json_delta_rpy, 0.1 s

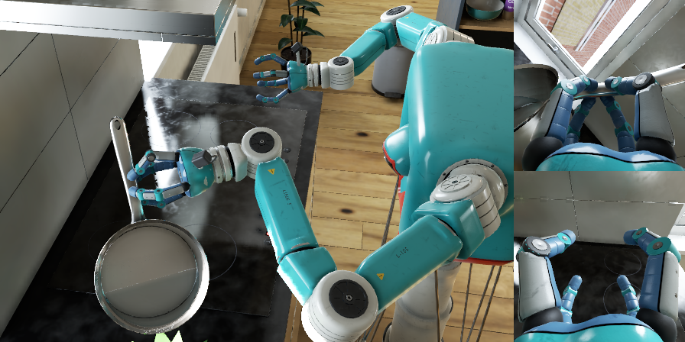R 491 -291 251, 99 13 -11, 2 -71 -70, 79, tips 0 -46 123, 46 0 122, 0 46 123, -46 0 123. L 580 392 467, 89 46 -6, 9 -6 99, 21, tips 0 19 119, 12 0 122, 0 -16 120, -10 0 122. Camera 257 1092 1132, 13 -75 -65, -99 -17 -1

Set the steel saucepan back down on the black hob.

{"right": {"grip": 0.63}, "left": {"position": {"x": 0.8, "y": -2.2, "z": -2.5}, "rotation": {"roll": 1.2, "pitch": 0.9, "yaw": 0.0}, "grip": 0.05}}
